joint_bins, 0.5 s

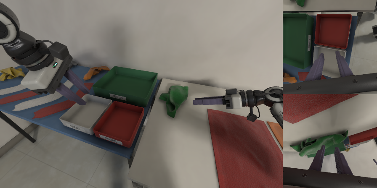R joints 27 45 -7 83 -81 75 -37, 565 -276 902, 42 77 -48, -71 60 36, 31. L joints 123 58 -105 115 102 -76 -38, 465 212 1022, 30 -18 -94, -95 4 -31, 38. Torso joints 316. Base. Head 0 40. Camera 155 0 1294, 77 0 -64, 0 -100 0

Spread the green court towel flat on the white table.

81 124 144 178 116 107 81 61 128 128 128 128 128 128 128 75 128 128 128 128 128 128
